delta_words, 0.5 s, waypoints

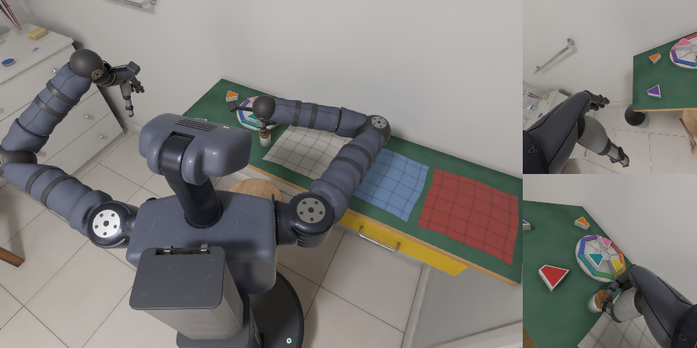R -21 740 757, -4 100 2, 17 -1 99, 2, tips 17 35 123, 17 60 125, 7 45 63, -10 43 56, -22 42 51. L -431 580 744, 0 100 0, 1 0 -100, 96, tips 15 12 123, 21 -106 124, 4 -106 125, -13 -107 122, -28 -104 102. Base. Camera 1643, -4 80 60, 100 5 0

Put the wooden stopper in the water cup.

R down 6 tipaway 1 close 2t502517494i502482493m500500500r500499500l500500500 L right 0 tipaway 0 B500500500
